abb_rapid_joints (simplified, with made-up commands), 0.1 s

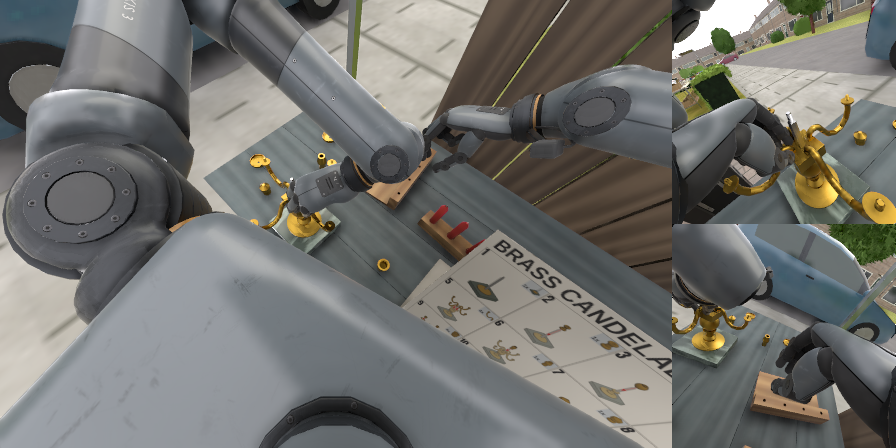R joints 98 70 -92 125 121 -30 -7, 458 14 233, -18 21 -96, 35 93 14, 17, tips 17 30 124, 25 64 125, 6 64 124, -13 40 67. L joints 94 61 -95 142 125 -106 -111, 279 208 172, 1 37 -93, 83 -52 -20, 5, tips 17 -37 123, 25 -60 124, 6 -57 125, -14 -43 56. Torso joints 591. Base. Head 30 65. Camera 102 30 583, 36 21 -91, 50 -87 0
T_ROB_R: MoveAbsJ [98.1,69.7,-91.8,125.0,121.5,-30.0,-6.5], v10, fine, tool0;
T_ROB_R: g_MoveTo 17.3;
T_ROB_R: Set_thumb [17.1,29.8,123.8];
T_ROB_R: Set_index [25.0,63.5,124.6];
T_ROB_R: Set_middle [5.6,63.7,124.3];
T_ROB_R: Set_ring [-13.1,39.9,66.8];
T_ROB_L: MoveAbsJ [94.2,61.2,-94.7,141.6,124.7,-106.2,-110.8], v10, fine, tool0;
T_ROB_L: g_MoveTo 4.9;
T_ROB_L: Set_thumb [17.0,-36.8,122.9];
T_ROB_L: Set_index [24.6,-59.5,124.4];
T_ROB_L: Set_middle [5.6,-56.8,125.0];
T_ROB_L: Set_ring [-13.6,-43.3,56.2];
Set_torso [591.0];
Set_base [0.0,0.0,0.0];
Set_head [29.9,65.5];

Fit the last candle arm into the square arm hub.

T_ROB_R: MoveAbsJ [98.1,69.7,-91.9,125.0,121.3,-29.9,-6.5], v20, fine, tool0;
T_ROB_R: g_MoveTo 17.1;
T_ROB_R: Set_thumb [17.3,29.9,123.9];
T_ROB_R: Set_index [24.8,63.6,124.5];
T_ROB_R: Set_middle [5.6,63.8,124.3];
T_ROB_R: Set_ring [-13.3,39.9,66.1];
T_ROB_L: MoveAbsJ [96.2,61.0,-96.6,141.6,125.1,-104.9,-111.8], v80, fine, tool0;
T_ROB_L: g_MoveTo 7.9;
T_ROB_L: Set_thumb [17.0,-34.3,122.9];
T_ROB_L: Set_index [24.6,-60.9,124.4];
T_ROB_L: Set_middle [5.6,-58.7,125.0];
T_ROB_L: Set_ring [-13.5,-43.3,56.3];
Set_torso [592.2];
Set_base [-0.2,0.0,0.0];
Set_head [29.7,65.5];
